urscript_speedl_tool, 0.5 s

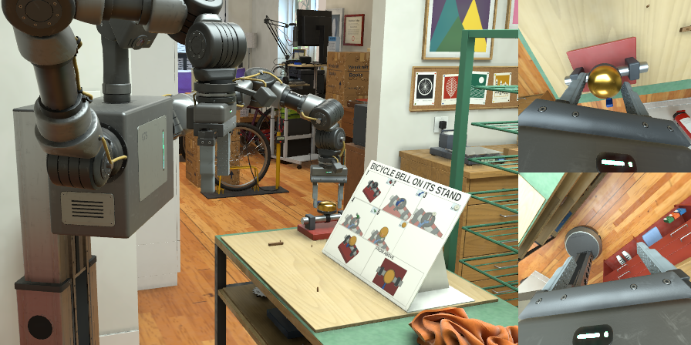R -67 224 985, 0 100 0, -14 0 -99, 110. L 221 510 1875, 0 100 0, -100 0 3, 64. Base. Camera 1477, 0 22 98, 100 -2 0

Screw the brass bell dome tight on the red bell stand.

speedl(in_tool([0.000, 0.000, 0.000, 0.00, 0.00, 0.00]), a=5) # right
rq_move(0) # right
speedl(in_tool([0.001, 0.001, -0.001, 0.01, 0.00, -2.01]), a=5) # left
rq_move(107) # left
set_base([0.000, 0.000, 0.000])
